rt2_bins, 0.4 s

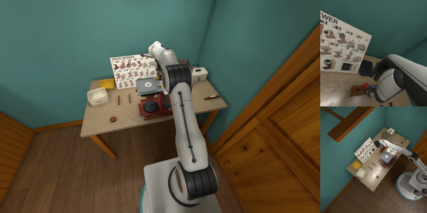R 885 -71 216, -1 0 -100, 86 -51 -1, 33, tips 21 39 177, 34 94 178, 9 94 178, -14 57 94, -30 56 85. Base. Camera 18 138 827, 62 -15 -77, -24 -97 0

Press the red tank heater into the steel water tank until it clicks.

0 129 130 114 128 129 128 191 128 128 128 128 128 128 128 128 128 128 128 128 128 128 128 128 128 128
